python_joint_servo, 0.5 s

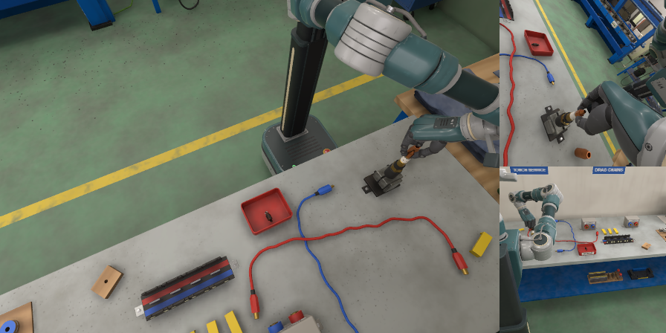R joints 110 15 -121 73 -56 109 12, 522 -94 1004, 0 -1 -100, -80 -60 0, 2, tips 13 33 124, 18 56 125, 7 45 63, -10 42 57, -22 41 51. Torso joints 681. Base. Camera 669 -594 1608, -43 16 -89, 42 91 -3
arm.servo_j([1.926, 0.260, -2.120, 1.280, -0.971, 1.904, 0.216])
arm.gripper.move(0.002)
arm.move_thumb(0.013, 0.033, 0.124)
arm.move_index(0.018, 0.056, 0.125)
arm.move_middle(0.007, 0.045, 0.063)
arm.move_ring(-0.010, 0.042, 0.057)
arm.move_little(-0.022, 0.041, 0.051)
torso.move(0.681)
base.move(0.000, 0.000, 0.000)

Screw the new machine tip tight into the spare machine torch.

arm.servo_j([1.893, 0.449, -2.110, 1.218, -0.586, 1.628, 1.061])
arm.gripper.move(0.000)
arm.move_thumb(0.019, 0.046, 0.120)
arm.move_index(0.019, 0.042, 0.120)
arm.move_middle(0.007, 0.045, 0.062)
arm.move_ring(-0.011, 0.043, 0.056)
arm.move_little(-0.021, 0.041, 0.052)
torso.move(0.682)
